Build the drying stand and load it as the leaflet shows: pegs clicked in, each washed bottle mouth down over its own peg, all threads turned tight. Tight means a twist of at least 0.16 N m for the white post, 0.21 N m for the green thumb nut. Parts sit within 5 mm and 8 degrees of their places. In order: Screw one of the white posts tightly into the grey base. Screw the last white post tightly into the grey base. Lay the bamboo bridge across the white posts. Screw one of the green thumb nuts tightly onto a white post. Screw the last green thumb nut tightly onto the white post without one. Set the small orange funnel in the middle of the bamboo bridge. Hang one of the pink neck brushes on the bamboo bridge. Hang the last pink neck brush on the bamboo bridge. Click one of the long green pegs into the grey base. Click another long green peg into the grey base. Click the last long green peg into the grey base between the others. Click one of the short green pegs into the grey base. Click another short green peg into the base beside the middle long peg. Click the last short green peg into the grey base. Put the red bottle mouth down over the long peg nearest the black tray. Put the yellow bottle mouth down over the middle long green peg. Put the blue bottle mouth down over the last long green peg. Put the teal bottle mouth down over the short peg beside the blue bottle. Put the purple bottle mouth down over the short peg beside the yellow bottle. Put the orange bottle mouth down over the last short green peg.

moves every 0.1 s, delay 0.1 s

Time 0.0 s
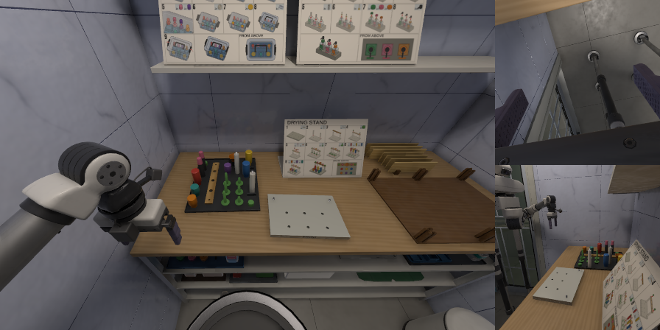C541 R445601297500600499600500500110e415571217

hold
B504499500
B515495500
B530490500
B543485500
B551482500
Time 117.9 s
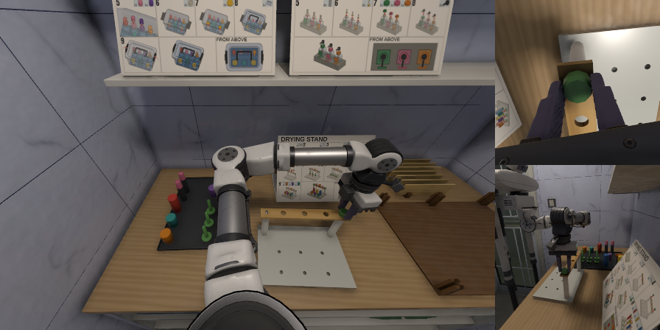C541 R579620328499600499509500400028e490575335

R500500499500500500510
R500500499500500500509
hold
hold
hold
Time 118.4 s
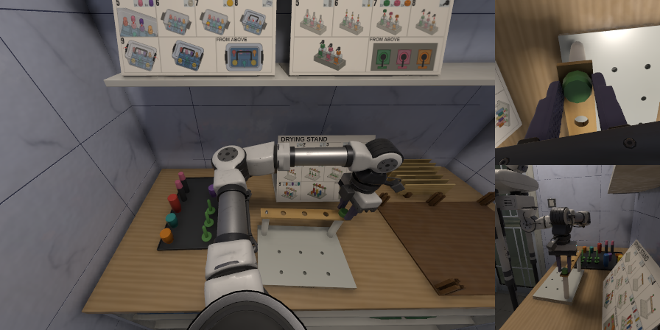C541 R579620328499600500509500400037e490575335

hold
R500500501500488500500
R500500501500466500500
R500500500500450500500
R500500500500445500500
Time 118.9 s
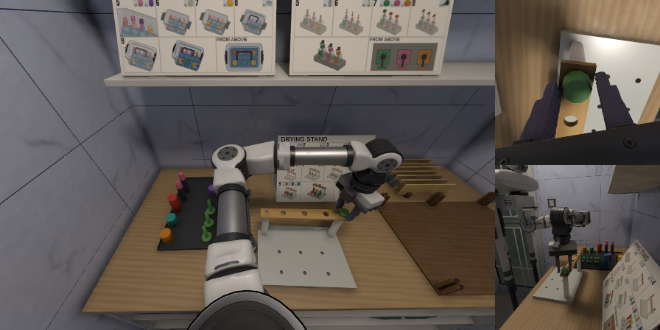C541 R579620328499600499551500414037e490573335

R499500500500445500500
R499500500500445500500
R500500500500445500500
R500500500500445500500
R500500500500445500500
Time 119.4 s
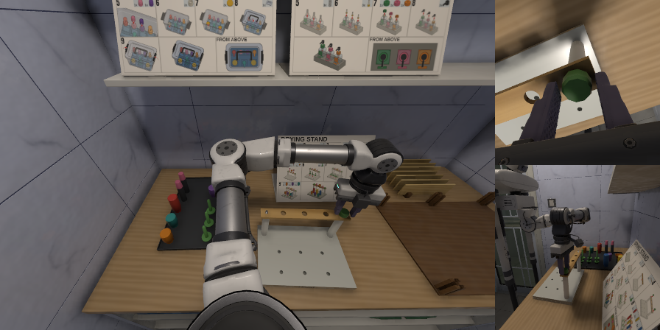C541 R579620328499600499600501500037e490568334

R500500500500445500500
R500500501500445500500
R500500500500445500500
R500500500500445500500
R500500500500445500500
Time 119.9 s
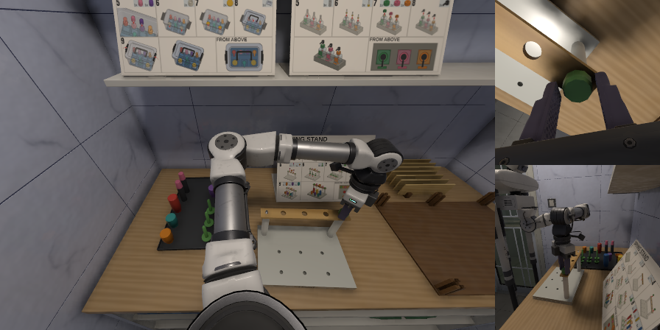C541 R579620328499600499550501587037e489562333

R500500500500445500500
R500500500500445500500
R500500500500445500500e500491498
R500499500500445500500
R500500500500445500500
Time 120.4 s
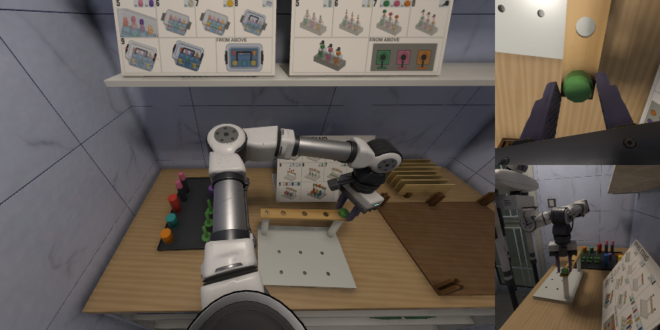C541 R579621328499600499451501587037e489557332

R500500500500445500500
R500500500500445500500
R500500500500445500500e500501500
R500500500500446500500
R500500500500445500500e501495498
